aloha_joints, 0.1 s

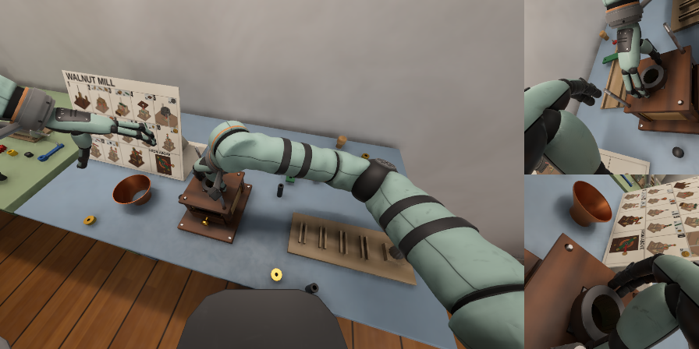R joints 78 17 -57 101 77 -90 57, 435 139 117, 3 -2 -100, 50 87 0, 67, tips 13 0 105, 18 79 105, 3 79 106. L joints 67 107 -48 119 146 -67 -14, 421 300 241, 0 0 -100, -51 86 0, 81, tips 13 27 93, 17 -105 94, 3 -106 95. Torso joints 202. Base. Head 0 43. Camera 166 2 514, 60 0 -80, 0 -100 0
[1.168, 1.874, -0.829, 2.078, 2.546, -1.161, -0.244, 1.00, 0.013, 0.027, 0.093, 0.017, -0.105, 0.094, 0.003, -0.106, 0.095, 1.359, 0.301, -1.002, 1.762, 1.339, -1.578, 0.988, 0.83, 0.013, 0.000, 0.105, 0.018, 0.079, 0.105, 0.003, 0.079, 0.106, 0.202, 0.000, 0.000, 0.000, 0.000, 0.749]

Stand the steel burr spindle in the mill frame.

[1.168, 1.874, -0.829, 2.078, 2.546, -1.161, -0.244, 1.00, 0.013, 0.027, 0.093, 0.017, -0.105, 0.094, 0.004, -0.106, 0.095, 1.401, 0.319, -0.979, 1.779, 1.399, -1.612, 1.013, 0.62, 0.013, 0.011, 0.105, 0.018, 0.067, 0.105, 0.003, 0.069, 0.106, 0.202, 0.000, 0.000, 0.000, 0.000, 0.749]
